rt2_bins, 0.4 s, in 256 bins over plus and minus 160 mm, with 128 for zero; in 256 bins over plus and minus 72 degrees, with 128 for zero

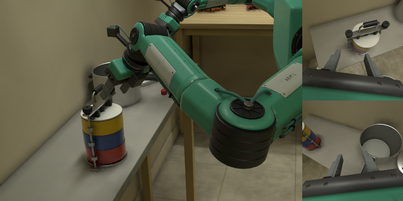R 575 -296 253, 69 32 -64, 42 -91 0, 50. L 595 213 271, 55 -34 -76, -60 -79 -8, 59. Base. Camera 328 1273 704, 15 -91 -39, -99 -13 -7

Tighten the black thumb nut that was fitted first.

0 128 128 128 128 128 128 140 104 140 129 118 127 147 118 128 128 128
